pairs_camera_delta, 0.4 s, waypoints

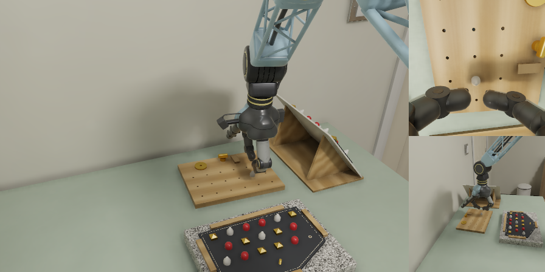R 128 69 1016, -1 82 57, -22 -55 80, 13, tips 0 -19 158, 30 122 159, 0 17 160, -30 125 157. Camera 640, 0 -86 -52

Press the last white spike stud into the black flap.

position x=+0 y=+28 z=+18 rotation rx=-0.1 ry=+0.0 rz=+0.0 grip=+1 thumb thumb_x=+0 thumb_y=+2 thumb_z=+0 index index_x=+0 index_y=+2 index_z=-2 middle middle_x=+0 middle_y=-1 middle_z=+0 ring ring_x=+0 ring_y=-1 ring_z=+0
